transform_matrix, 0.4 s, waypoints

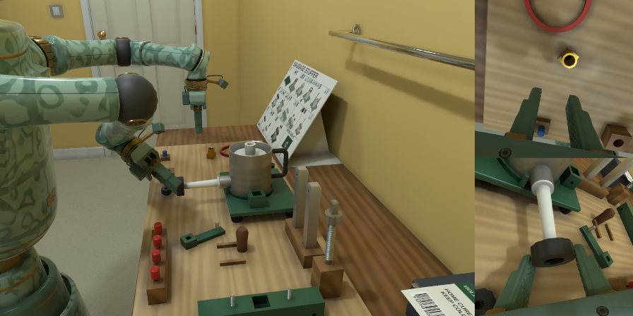R 445 1 66, 70 -50 -50, 0 -71 71, 46. L 520 300 113, -1 0 -100, -1 -100 0, 30. Base. Camera 472 -819 485, 14 91 -39, 99 -15 -1
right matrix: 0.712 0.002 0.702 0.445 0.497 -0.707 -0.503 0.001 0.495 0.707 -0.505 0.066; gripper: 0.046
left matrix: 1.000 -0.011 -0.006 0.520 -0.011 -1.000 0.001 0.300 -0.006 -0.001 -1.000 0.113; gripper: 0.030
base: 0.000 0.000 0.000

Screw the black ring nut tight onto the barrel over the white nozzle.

right matrix: 0.702 0.001 0.712 0.483 0.506 -0.705 -0.497 0.001 0.502 0.709 -0.495 0.067; gripper: 0.040
